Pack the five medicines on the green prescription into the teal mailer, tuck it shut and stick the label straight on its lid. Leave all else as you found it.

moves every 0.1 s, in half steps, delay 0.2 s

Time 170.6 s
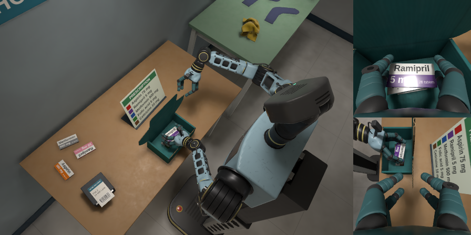C561 R543762433468587462422499562034t519475631i519525631m481525631r481474632e632715425 L528806390445557561575500567081t519552634i519455635m481441632r481558632e563744287

hold
L503498497
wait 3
Lm500513502r500487502
Lt500503500i500495500m500508502r500492502
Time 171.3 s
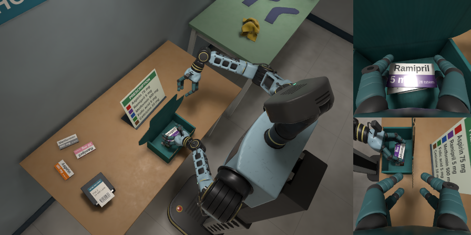C561 R543762433468587462422499562034t519475631i519525631m481525631r481474632e632715425 L529806390445557561575500567081t519552634i519455635m481441632r481558632e563744287

Lt500510499i500486499m500499501r500502501
Lt500513497i500480496m500493499r500508499
Lt500511498m500493499r500508499
Lt500506498m500494498r500507498
Li500495499m500497499r500503499
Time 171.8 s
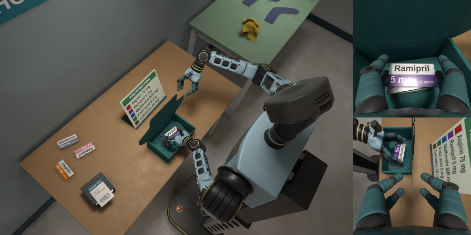C561 R543762433468587462422499562034t519475631i519525631m481525631r481474632e632715425 L529806390445557561575500567112t519565632i519437632m481436632r481565631e563744287

hold
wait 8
L500496497
L500486497
L500474497
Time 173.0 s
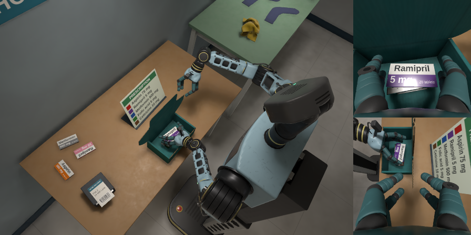C561 R543762433468587462422499562034t519475631i519525631m481525631r481474632e632715425 L529806390445557561575500567112t519566631i519434631m481434631r481566631e563744286

L500460497
L500450497
L500462497e499500490
hold
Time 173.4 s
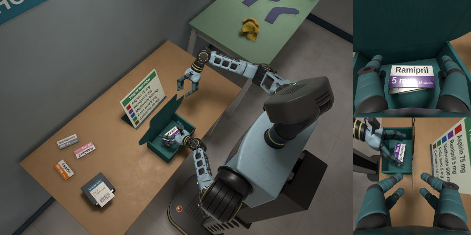C561 R543762433468587462422499562034t519475631i519525631m481525631r481474632e632715425 L529801390445557561575500567112t519566631i519434631m481434631r481566631e564744284

hold
hold
hold
L504464499499504499500t500494500i500506500m500507500r500493500
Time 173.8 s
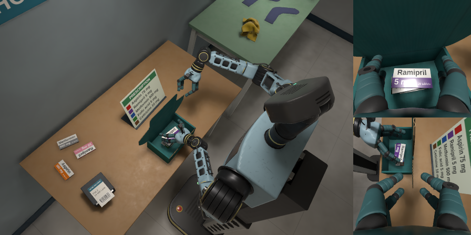C561 R543762433468587462422499562034t519475631i519525631m481525631r481474632e632715425 L529798390445557561575500567112t519566631i519434631m481434631r481566631e564744283

L508428500496510496500t500488500i500512500m500513500r500487500
L515398502490520492500t500488500e490504480
L521386502485528489500t500489500i500511500m500512500r500488500e475506485
L523382498484536488500t500488500i500511500m500512500r500488500e462506491
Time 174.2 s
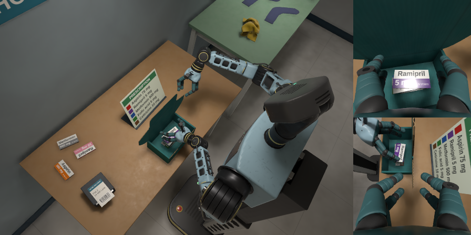C561 R543762433468587462422499562034t519475631i519525631m481525631r481474632e632715425 L530790391449559562577500564100t519558631i519441632m481442631r481558631e564744281

L522384491484540488500t500488500i500511500m500512500r500488500e456504499
L515386481482542489500t500489500i500511500m500512500r500488500e450502502
L504388466483542491500t500489500i500511500m500512500r500488500e445500505
L488392449486542494500t500488500i500511500m500512500r500488500
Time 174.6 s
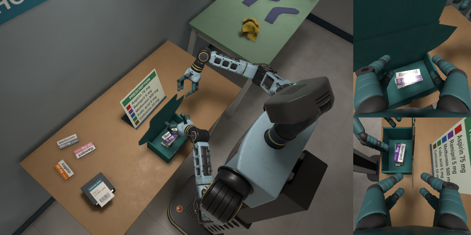C561 R543762433468587462422499562034t519475631i519525631m481525631r481474632e632715425 L534770390466569564589500546074t519544631i519453632m481455631r481545631e557745279

L473398435487542495500t500488500i500511500m500512500r500488500
L451410426489542497500t500490500i500511500m500512500r500488500
L433422423490542498500t500495500i500511500m500505500r500495500
L417440430492544500500t500497500i500505500m500505500r500495500
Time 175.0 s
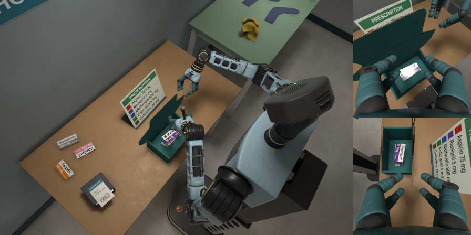C561 R543762433468587462422499562034t519475631i519525631m481525631r481474632e632715425 L531749380488576564598499519045t519528631i519467632m481470631r481530631e546744278

L408458441492544500500i500502499m500502499r500498499
L403480453492544500500t500495498i500506498m500507498r500492498
L403498462492544500500t500499500i500503500m500501500r500498500
L407514469491544502500i500502500
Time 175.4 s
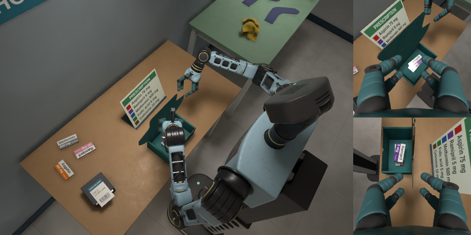C561 R543762433468587462422499562034t519475631i519525631m481525631r481474632e632715425 L516741369506579561600499492036t519525631i519473631m481475631r481525631e532741275

L413524473491542502500r500502501
L419536479491542505500
L424546482491542505500
L433554486491542505500
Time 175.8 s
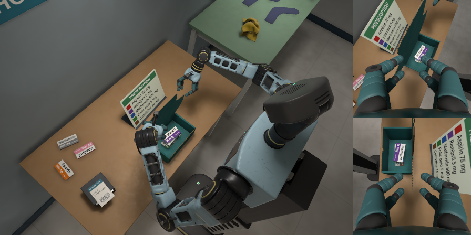C561 R543762433468587462422499562034t519475631i519525631m481525631r481474632e632715425 L502745365519582554595499468033t519525631i519475631m481475631r481524631e520736275

L440562490493540507500
L455568498494534508500
L471566504495526507500
L488546505497514506500
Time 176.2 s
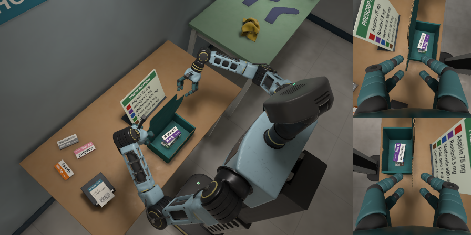C561 R543762433468587462422499562034t519475631i519525631m481525631r481474632e632715425 L490755363530585544584499445033t519525631i519475631m481475631r481525631e513732278

L497522503498506504500
L501506499
hold
hold
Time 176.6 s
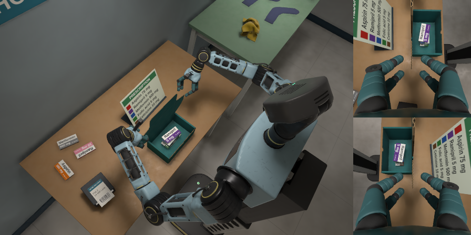C561 R543762433468587462422499562034t519475631i519525631m481525631r481474632e632715425 L488762364531587539578500438033t519525631i519475631m481475631r481525631e512731279

R495516491499500499500 L505516506
R489534485 L512534516499500499500
R484550479 L517548522
R483552478 L522550524
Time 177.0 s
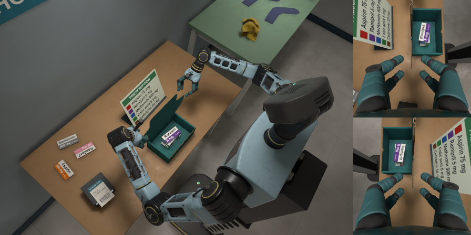C561 R543764432468587461422499562034t519475631i519525631m481525631r481474632e631716425 L488764364531587539578500438033t519525631i519475631m481475631r481525631e513731280

R484548477 L520546519
R488538478500502500500 L516538515
R494522484 L510524508
hold
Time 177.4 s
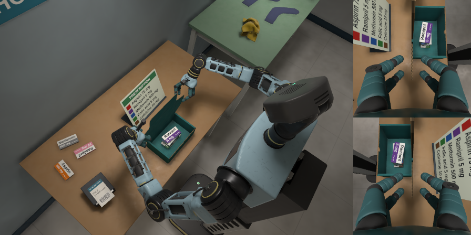C561 R539774428469587461422500562034t519475631i519525631m481525631r481474632e628719422 L492774369532587538578499437033t519525631i519475631m481475631r481525631e515733283

hold
L501498499
hold
hold
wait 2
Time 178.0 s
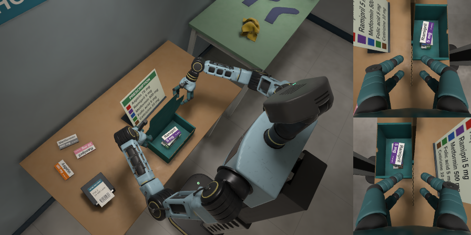C561 R539775427468586461422500563034t519475631i519525631m481525631r481474632e628720422 L492775370531587539578500438033t519525631i519475631m481475631r481525631e516733283

R501498499
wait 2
Rt500505500i500495500m500494500r500506500 Lt500494500i500505500m500505500r500495500
R503498497
Rt500506500i500495500m500494500r500507500 Lt500494500i500505500m500505500r500495500
Rt500506500i500495500m500494500r500507500 Lt500494500i500505500m500505500r500495500
Rt500506500i500495500m500494500r500507500 Lt500494500i500505500m500505500r500495500
Rt500506500i500495500m500494500r500507500 Lt500494500i500505500m500505500r500495500
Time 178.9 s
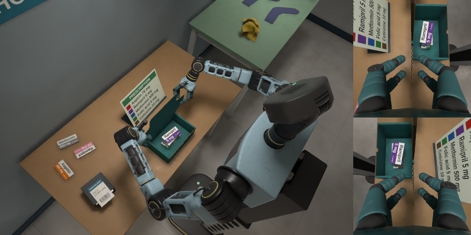C561 R539775427468587461422500563022t519481631i519520631m481518631r481481632e628720422 L492775370531587539578500438021t519518631i519481631m481480631r481519631e516733283

Rt500506500i500495500m500494500r500507500 Lt500494500i500505500m500505500r500495500
Rt500506500i500495500m500494500r500507500 Lt500494500i500505500m500505500r500495500
Rt500506500i500495500m500494500r500507500 Lt500494500i500505500m500505500r500495500
Rt500506500i500495500m500494500r500507500 Lt500494500i500505500m500505500r500495500
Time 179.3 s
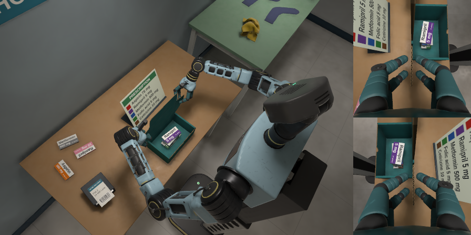C561 R539775427468587461422500563009t519489631i519514631m481512632r481489632e628720422 L492775370531587539578500438008t519510631i519486631m481486631r481514631e516733283

Rt500506500i500495500m500494499r500505499 Li500505500m500505500r500495500
Ri500495500m500499499r500502499 Lt500500499i500505500m500505500r500495500
R503500497499504499500t500503499i500497499m500494498r500506498 L503500497499496499500i500500499m500501500r500495500
R504500496496512496500t500507496i500490495m500486494r500513494 L506500495497488497500t500494498i500505498m500505498r500496498
